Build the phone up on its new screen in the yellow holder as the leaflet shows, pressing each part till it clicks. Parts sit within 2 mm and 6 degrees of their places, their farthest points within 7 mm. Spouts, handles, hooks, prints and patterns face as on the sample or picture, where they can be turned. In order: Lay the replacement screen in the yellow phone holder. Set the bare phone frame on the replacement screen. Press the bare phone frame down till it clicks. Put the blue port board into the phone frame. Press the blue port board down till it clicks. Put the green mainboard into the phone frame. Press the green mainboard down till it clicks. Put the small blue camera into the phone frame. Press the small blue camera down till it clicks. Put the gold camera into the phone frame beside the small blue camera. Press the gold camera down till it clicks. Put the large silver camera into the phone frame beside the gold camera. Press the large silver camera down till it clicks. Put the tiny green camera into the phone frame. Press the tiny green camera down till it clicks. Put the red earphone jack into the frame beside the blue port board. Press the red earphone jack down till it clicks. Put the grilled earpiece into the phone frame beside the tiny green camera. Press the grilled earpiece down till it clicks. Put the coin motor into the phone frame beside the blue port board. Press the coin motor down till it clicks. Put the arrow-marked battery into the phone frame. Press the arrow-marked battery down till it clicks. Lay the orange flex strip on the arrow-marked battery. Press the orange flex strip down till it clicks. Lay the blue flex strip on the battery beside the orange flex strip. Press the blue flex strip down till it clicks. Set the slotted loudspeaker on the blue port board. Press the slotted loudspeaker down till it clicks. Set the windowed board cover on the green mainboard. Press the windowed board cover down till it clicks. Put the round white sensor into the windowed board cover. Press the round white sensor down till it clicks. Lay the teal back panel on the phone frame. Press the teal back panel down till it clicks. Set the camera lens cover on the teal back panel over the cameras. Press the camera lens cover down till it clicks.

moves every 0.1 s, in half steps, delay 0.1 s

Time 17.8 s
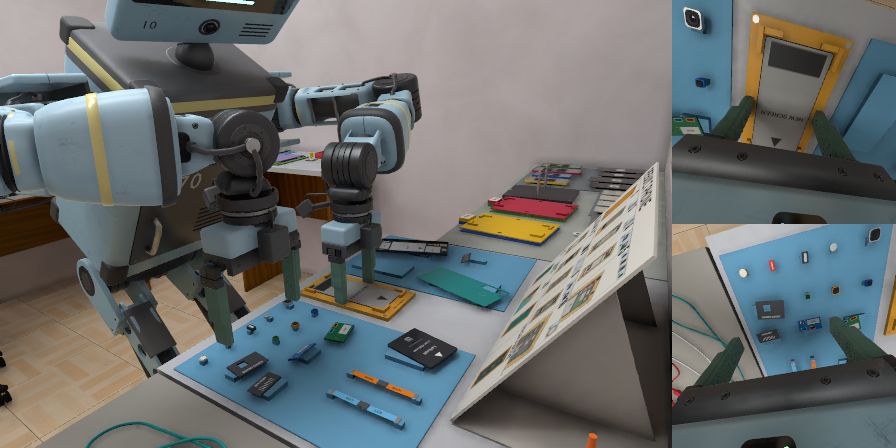C518 R470569366500600500557500582110e398511338 L501585415500600499557501582078e528510484

hold
hold
L500494500
L501486503
L511480514500496500500
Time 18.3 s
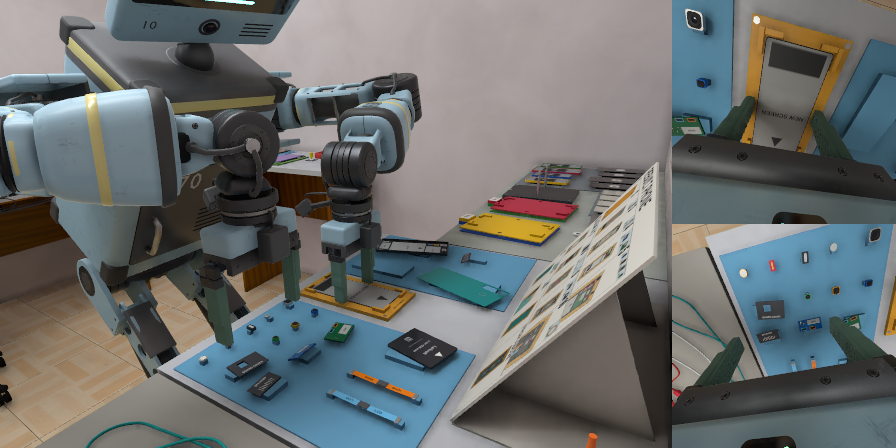C518 R470569365500600500557500582110e398511338 L501584415500600499557500582073e528510484

L521482530500494500503
L534486550500492500500
L543488563500488500500
L551490574500486500500
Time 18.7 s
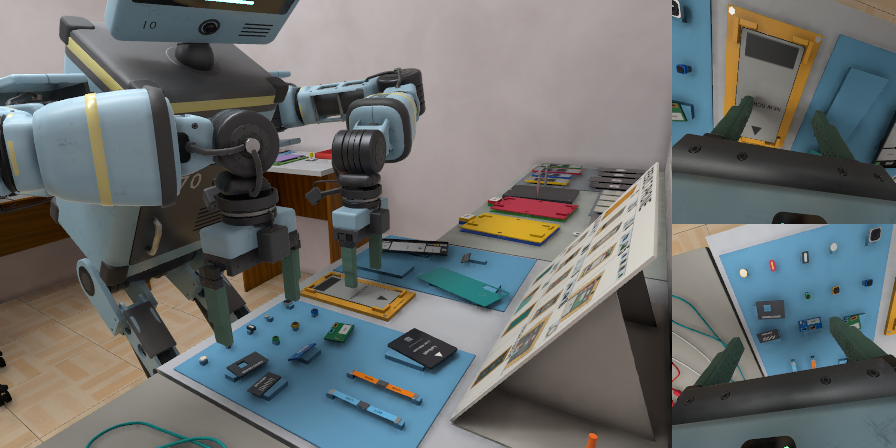C518 R470569365500600500557500582110e398511338 L506580423500600499552500585076e531508491

L554492580502484501500e523484589
L555494583502484501500
L555494583500484500500
L554498582500484500500
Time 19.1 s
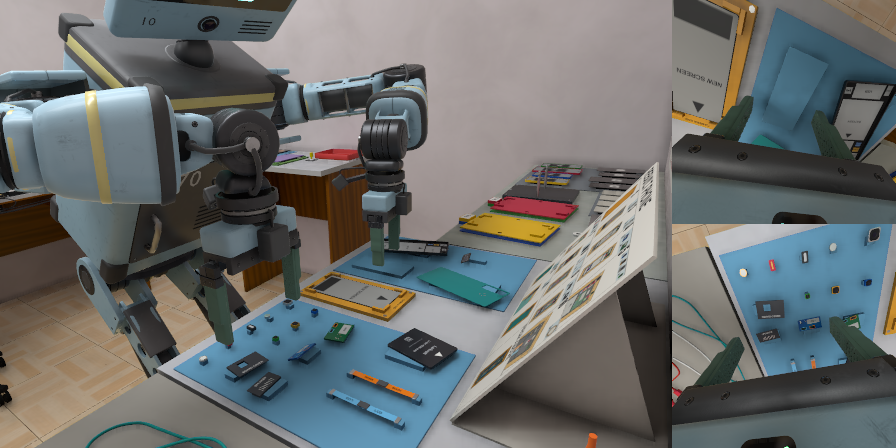C518 R470569365500600500557500582110e398510338 L519579442500600499541501591076e537505515

L556498581502484501500
L551502574502486501500
L541506562500488500500
L528508543500492500500e496500545
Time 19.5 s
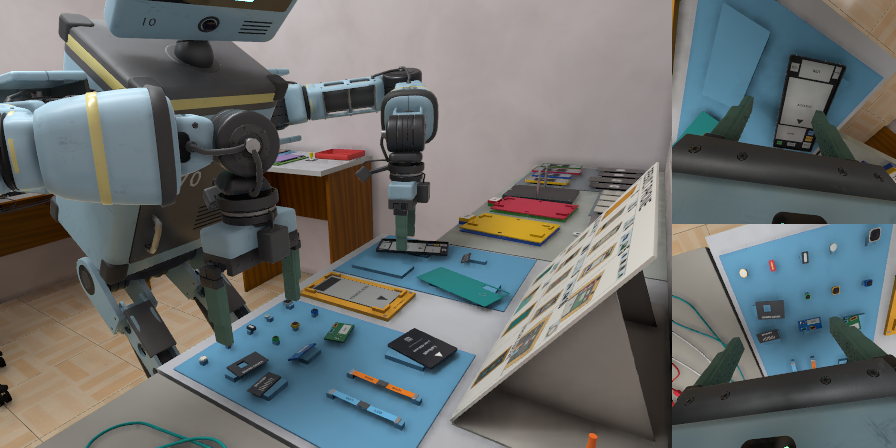C518 R470569365500600500557500582110e398510338 L530579458500600499531501595076e537507533

Re498498499 L517510524502494501500
L508504511
L504500502
hold
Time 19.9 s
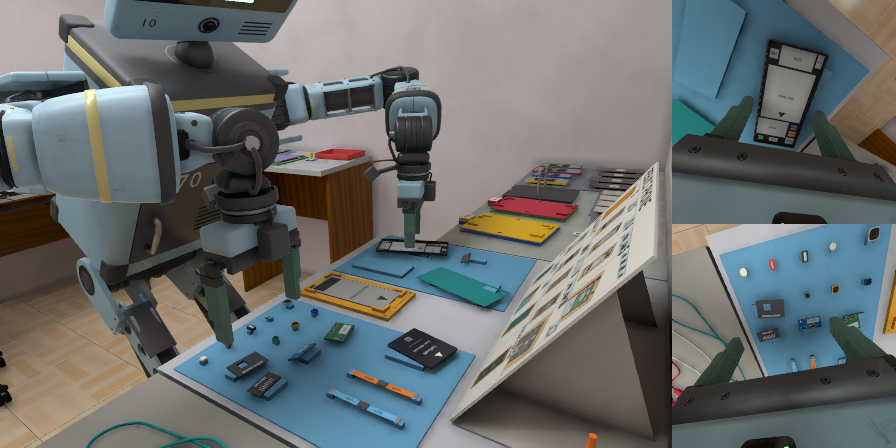C518 R470569365500600500557500582110e398510338 L533580462499600500528500596076e536506536

hold
hold
L501506498499500497500
L501514498
L501516498
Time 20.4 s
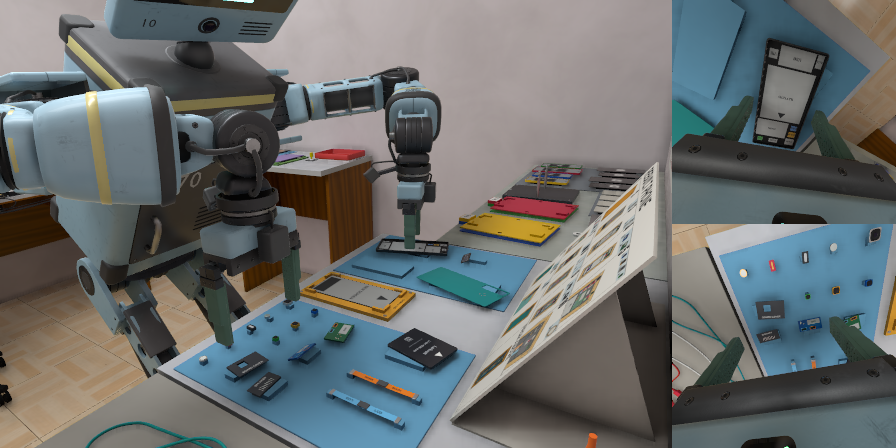C518 R470569365500600500557500582110e398510338 L533581461500600499528500596076e536506536

L500512500
L500508500
hold
L500500500
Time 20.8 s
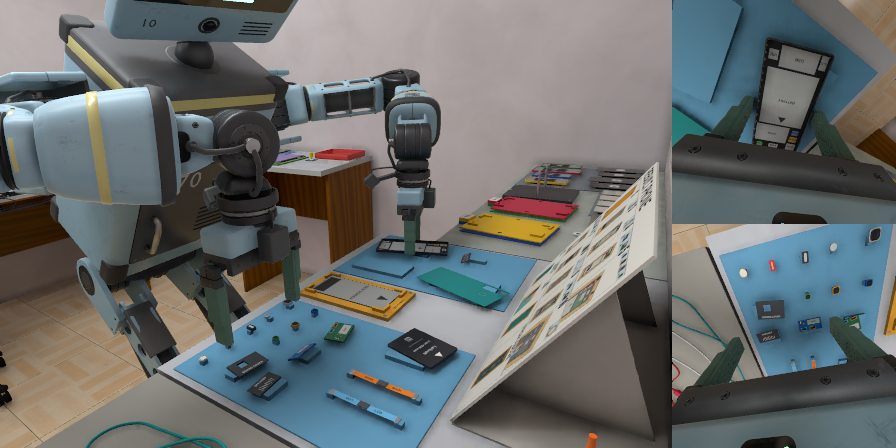C518 R470569365500600500557500582110e398510338 L533583461501600499528500596076e536507535

L500500500500500500489
hold
hold
hold
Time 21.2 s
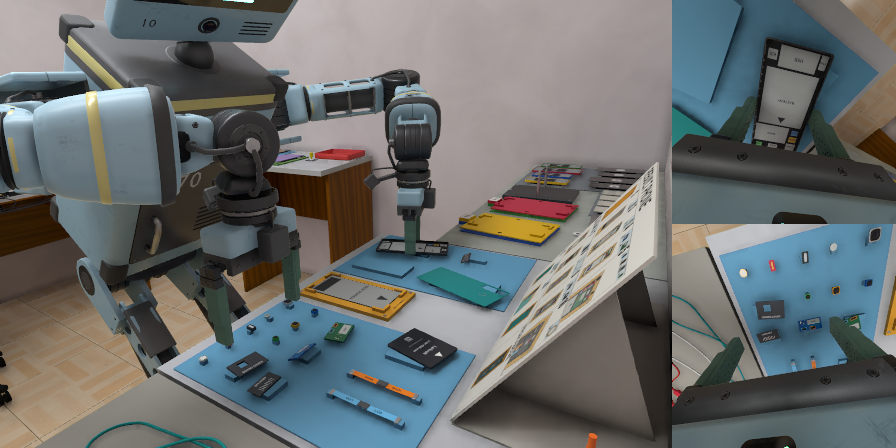C518 R470569365500600500557500582110e398510338 L533583461501600499528500596068e536507535

hold
L500500500500500500496
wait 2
L500490500
L498480499
L489480486500504500500
L478486467500508500500
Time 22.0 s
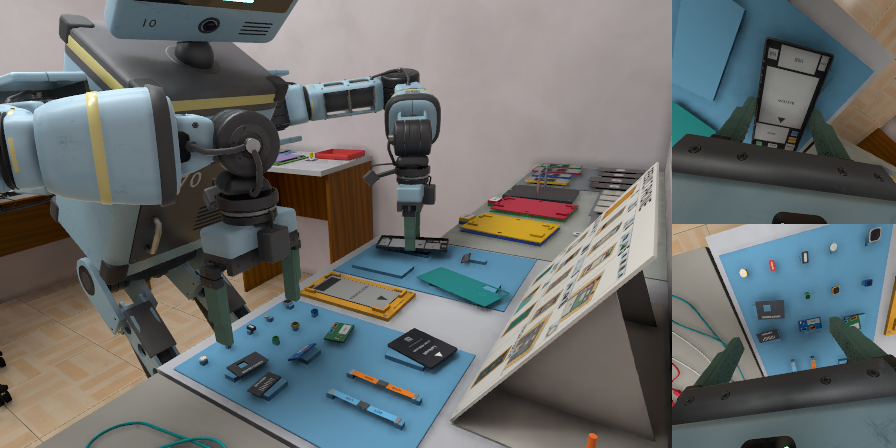C518 R470569366500600500557500582110e398510338 L532581460501600499529500596068e536506535

L466490448500510500500
L457492437500512500500
L451496427500514500500
L446498420500514500500e496498409
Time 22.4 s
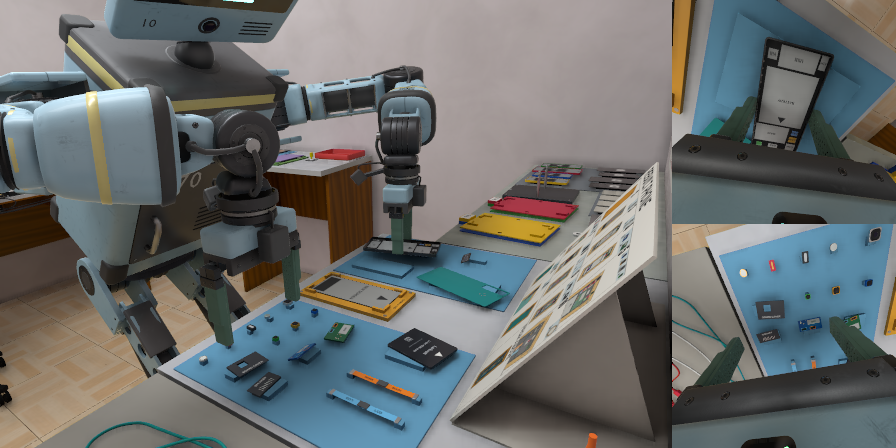C518 R470569365500600500557500582110e398510338 L525579449501600500536500593068e537506525

L444500419500516500500e490498406
L442500418500516500500e485502408
L442502418499516502500e480506410
L446504420497516501500e475506414
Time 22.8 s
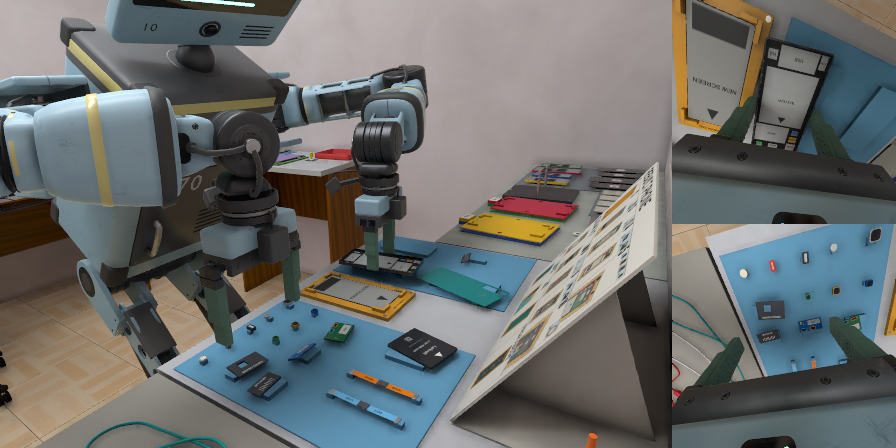C518 R470568365500600500557500582110e398510338 L511579429500600500548500588068e534506500

L451510427498514499500e473512422
L457510437500512500500e473510433
L472510457500508500500
L483512476498506499500
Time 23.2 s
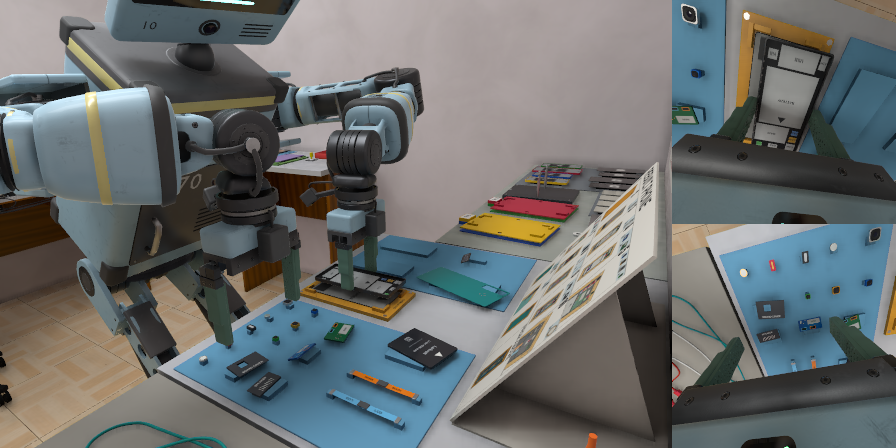C518 R470568365500600500557500582110e398510338 L502581417500600500556500583068e529508488

L494508490
hold
hold
hold
hold
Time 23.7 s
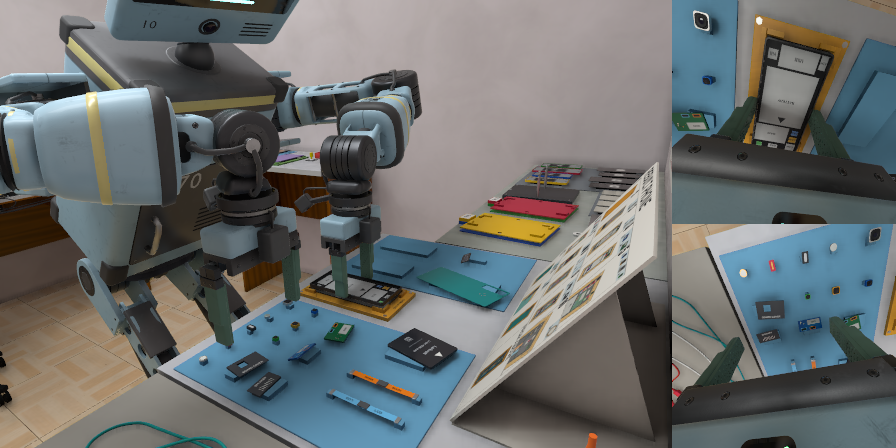C518 R470569365500600500557500582110e398510338 L501582415501600499557500582068e528509484

L499504502
L499506502502500501500
L501506503
L500504500
L500504500
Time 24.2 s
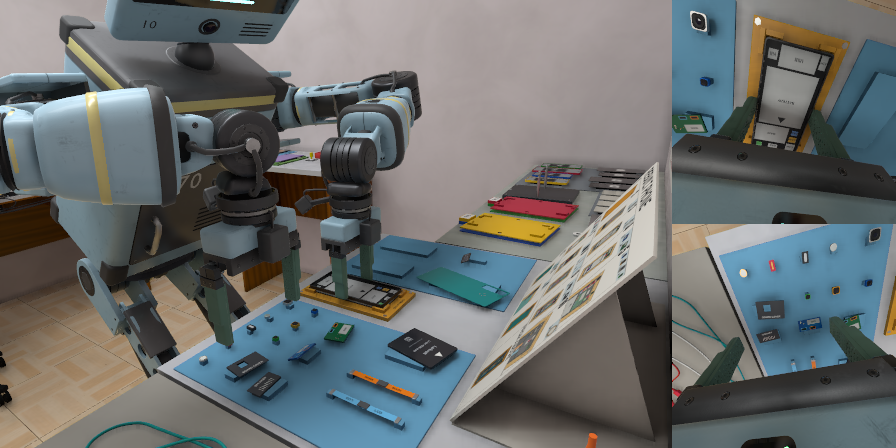C518 R470569365500600500557500582110e398510338 L501583415500600500557500582068e527509484

L500502500500500500510
L500502500500500500505
hold
L500500500
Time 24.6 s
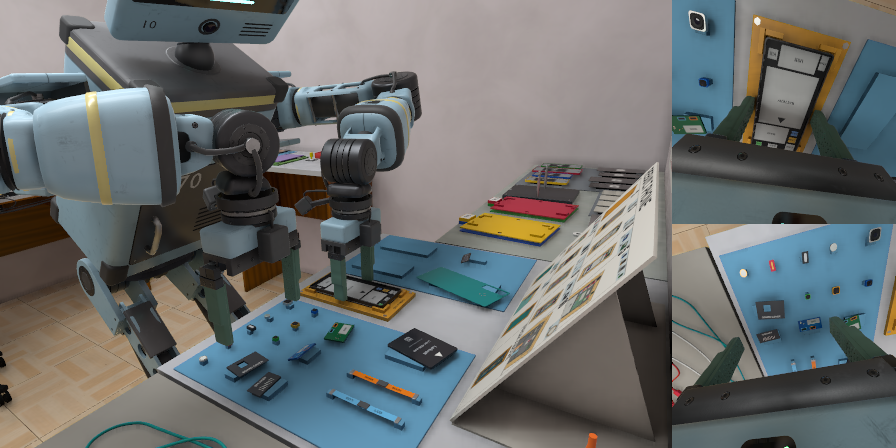C518 R470569365500600500557500582110e398510338 L501584415500600500557500582073e527510484

hold
hold
L500492500
L500486500500500500460
L496490505500500500460
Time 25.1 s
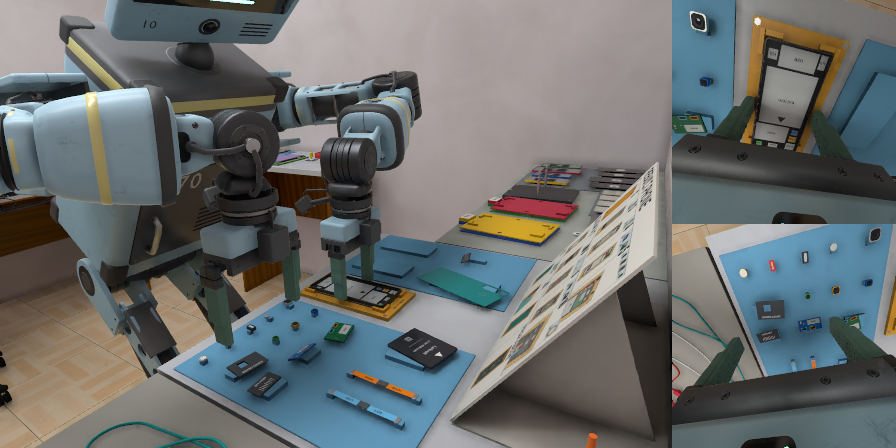C518 R470569365500600500557500582110e398510338 L501582415500600500557500582073e528509484

L489496508500500500460
L493500505500500500460
L497502501500500500460
L500502500499500502473
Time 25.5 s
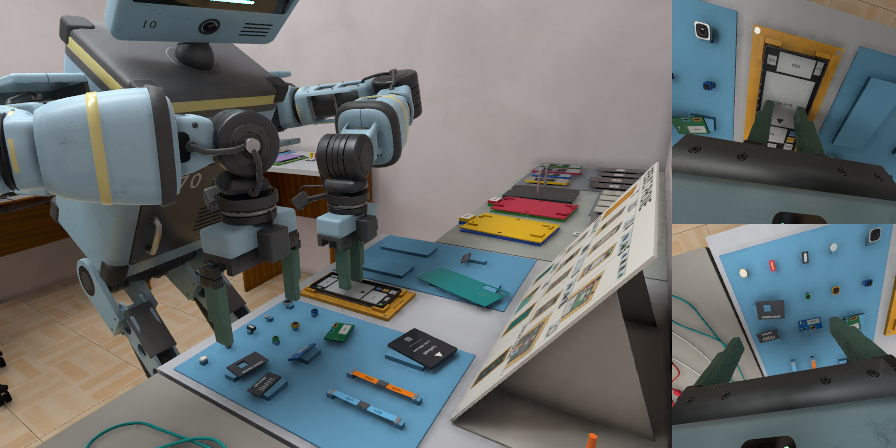C518 R470569365500600500557500582110e398510338 L499582416500600500557500582013e528509485

L500502500
L500506500500500500500
L500510500
L500510500
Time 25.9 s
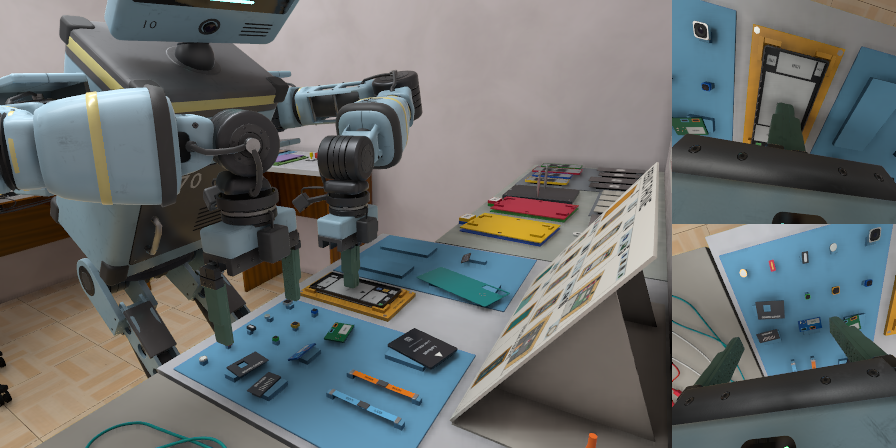C518 R470569365500600500557500582110e398510338 L499583416500600500557500582000e528509485

L500508500
L500506500
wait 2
L499512502
L500522504
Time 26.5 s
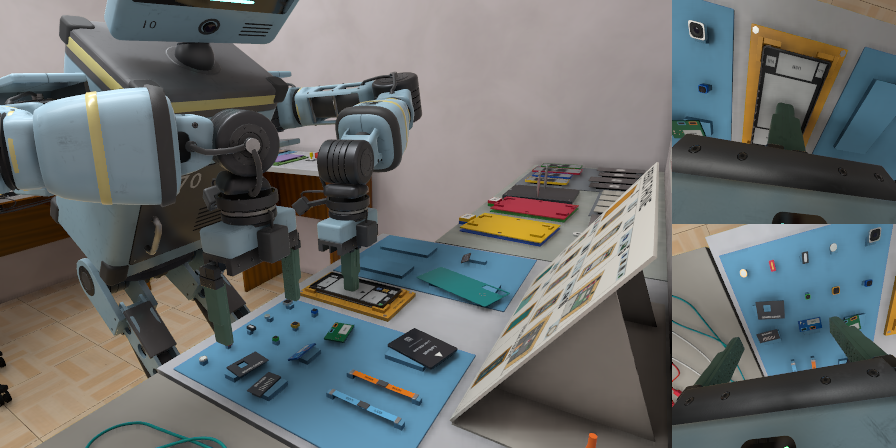C518 R470569365500600500557500582110e398510338 L499584416500600500557500582000e528510485

L499532506
L498540508
L498542508
L498538508
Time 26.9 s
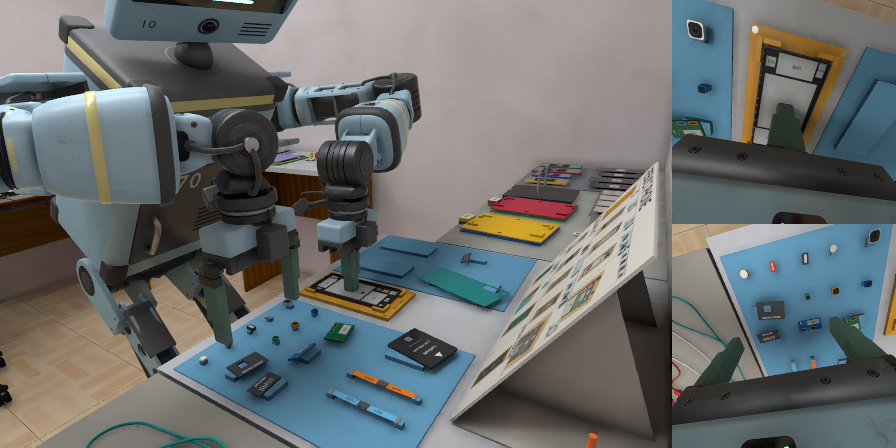C518 R469568366500600500557500582110e398510338 L499584416500600498557501582000e528510485

L500522504
L499506502
L500502500
hold
